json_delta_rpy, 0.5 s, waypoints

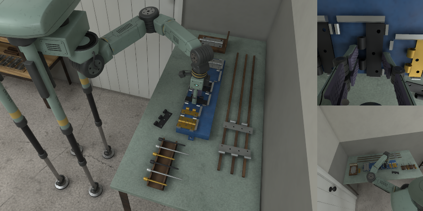R 698 36 53, 1 6 -100, -14 -99 -6, 40. Base. Camera 655 -766 869, -11 66 -75, 99 16 0

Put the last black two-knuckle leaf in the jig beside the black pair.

{"arm": {"position": {"x": 0.1, "y": 0.0, "z": -2.7}, "rotation": {"roll": 0.0, "pitch": -0.2, "yaw": 0.0}, "grip": 0.46}}
